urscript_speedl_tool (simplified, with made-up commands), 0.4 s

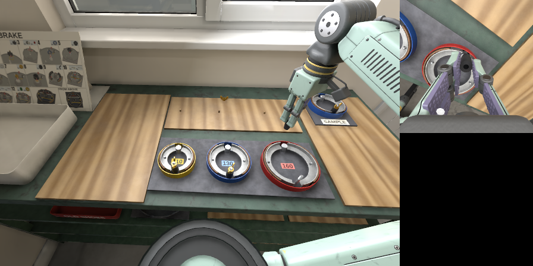R 274 350 378, 1 100 1, 86 -1 51, 18. Base. Camera 494, 0 74 67, 100 0 0

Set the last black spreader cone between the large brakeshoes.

speedl(in_tool([-0.226, -0.150, 0.007, -0.01, 0.00, -1.79]), a=5)
rq_move(254)
set_base([0.000, 0.000, 0.000])
